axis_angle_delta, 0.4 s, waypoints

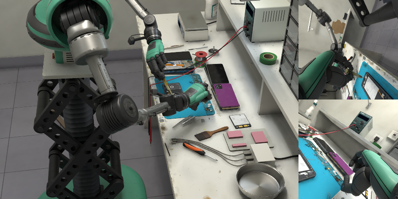R 443 -54 822, 50 37 -78, 63 47 62, 16, tips 17 25 106, 17 68 107, 6 44 74, -10 41 66, -21 39 60. L 303 57 875, 39 -42 -82, 42 87 -25, 5, tips 15 -38 124, 24 -57 125, 6 -58 125, -10 -43 56, -22 -42 51. Base. Camera 75 -1509 1888, 9 81 -58, 99 -12 -1

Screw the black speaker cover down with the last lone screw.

right position: 0.0 0.0 0.0; thumb: 0.0 -0.1 0.1; index: 0.0 0.0 0.0; middle: 0.0 0.0 0.0; ring: 0.0 0.0 0.0; little: 0.0 0.0 0.0
left position: 0.0 0.0 -0.2; gripper: 0.0; thumb: 0.1 -1.0 -0.3; index: -0.1 0.6 -0.2; middle: 0.0 0.6 -0.2; ring: -0.1 0.0 0.1; little: 0.1 0.1 0.0
base: 0.0 0.0 0.0
